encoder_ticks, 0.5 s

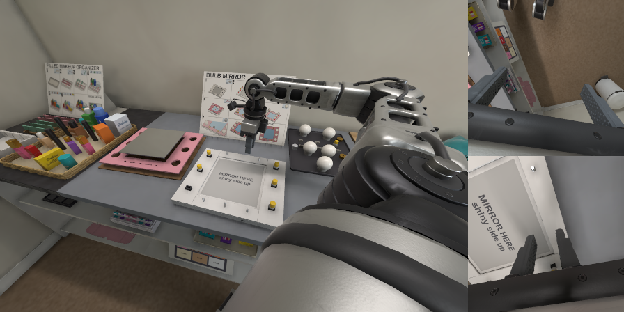R joints 97 88 -97 108 -89 88 -1, 364 -440 91, 4 2 -100, 35 -94 0, 30. L joints 147 47 -96 103 138 -114 65, 292 199 396, 0 0 -100, 0 100 0, 110. Torso joints 341. Base. Head -48 39. Camera 98 -63 425, 52 -57 -63, -74 -68 0
3154,3055,950,3274,1030,3053,2032,30,3717,2584,955,3225,3620,754,2786,110,341,0,0,2048,1507,2496

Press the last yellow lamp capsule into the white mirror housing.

3130,3221,987,3196,1013,3054,2062,30,3717,2584,955,3225,3620,753,2786,110,341,0,0,2048,1507,2496
